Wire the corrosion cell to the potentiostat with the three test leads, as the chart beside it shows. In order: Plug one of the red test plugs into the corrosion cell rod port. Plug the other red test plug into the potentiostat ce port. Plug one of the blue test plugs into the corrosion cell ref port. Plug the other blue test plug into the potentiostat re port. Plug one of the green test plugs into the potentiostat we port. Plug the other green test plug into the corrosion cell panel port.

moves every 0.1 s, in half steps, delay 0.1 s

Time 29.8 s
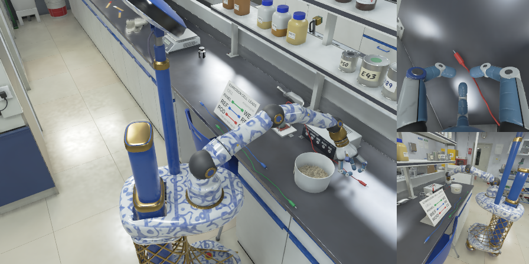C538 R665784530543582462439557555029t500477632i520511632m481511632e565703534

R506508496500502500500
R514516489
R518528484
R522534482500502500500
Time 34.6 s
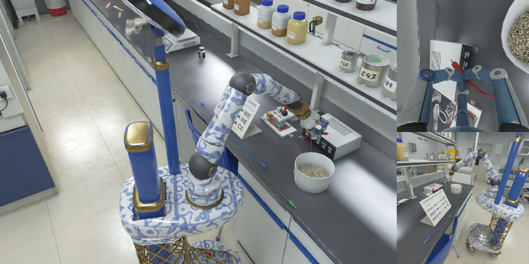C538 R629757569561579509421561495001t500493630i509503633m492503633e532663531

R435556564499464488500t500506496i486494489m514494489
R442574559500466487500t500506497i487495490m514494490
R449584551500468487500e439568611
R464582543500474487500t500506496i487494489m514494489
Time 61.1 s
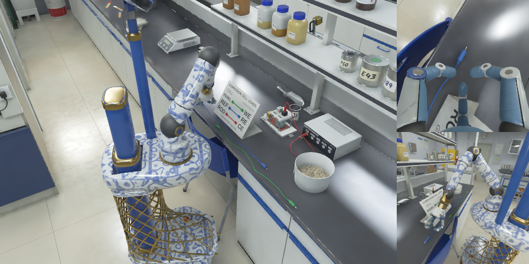C538 R499783685494582557582472550029t500477633i520512632m481511633e505668598

hold
hold
hold
hold
R495504511500494500500
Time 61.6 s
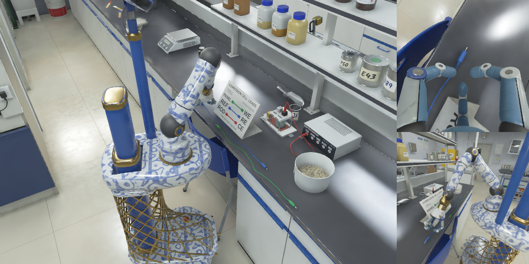C538 R498784686494582557582472550029t500477633i520512632m481511633e506669599

R490510522500490500500
R487524527500486500500
R491534524502484501500
R496536518502488501500
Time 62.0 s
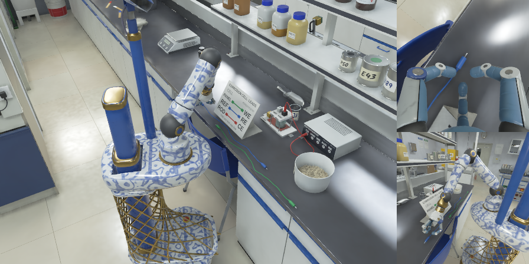C538 R496787690490582556578472556029t500477633i520512632m481511633e506672603

R500532509
R498524504
R500516500t500503500i498498500m503498500
R502508501t500505500i496497500m505497500
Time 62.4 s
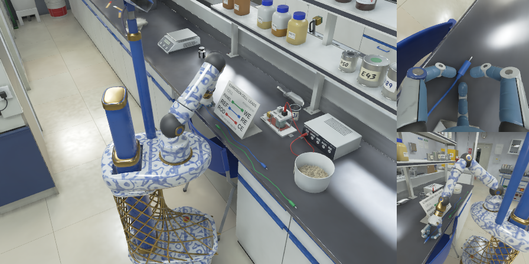C538 R496793692487582556576472559029t500478633i520512632m481511633e511679606

R502506501t500505500
Rt500504500i496498500m504497500
R500506500t500503500i496498500m504497500
Rt500503500i496498500m504497500
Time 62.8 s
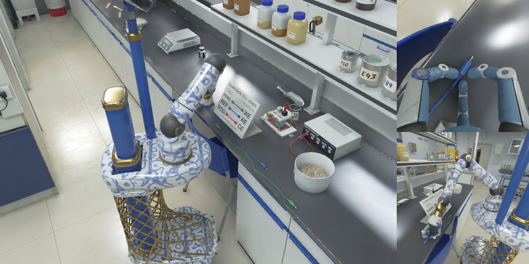C538 R496794692487582556576472559018t500483632i516509632m486509633e512680606

Rt500504500i496498500m504497500
Ri496498500m504497500
Rt500504501i496498500m504497500
Rt500499501i500499500m504497500
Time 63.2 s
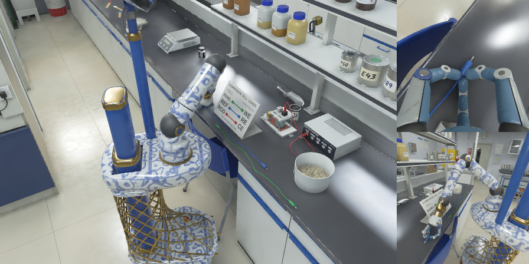C538 R496794692487582556576472559010t500487632i512507633m491506633e512680606

Rt500502499i497498498m503498498
Rt500504497i494496496m505497496
hold
R499498502
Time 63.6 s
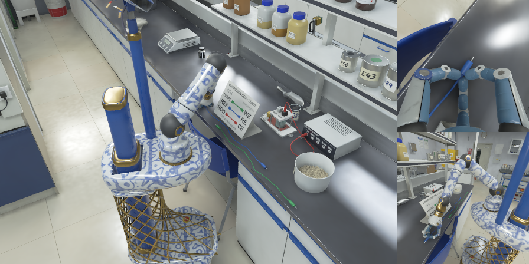C538 R496794692487582556576472559007t500487633i511506632m492505633e512680606

R499492502
R500480500m505497496
R500468500t500504498i496498499m505496496
R500458500t500504498i497499499m506495495
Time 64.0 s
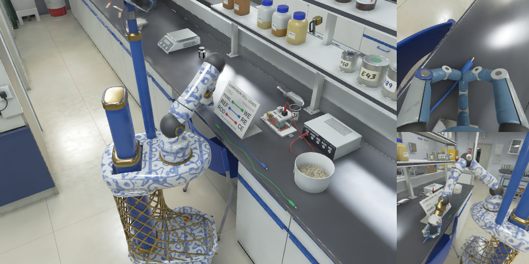C538 R496791692487582556576471559003t500488632i507504630m493505633e511679605

R498458499t500505497i496498498
R498472499t500506497i496498498m508494494
Ri495498497m509494493
Rt500507496i494497496m509493492
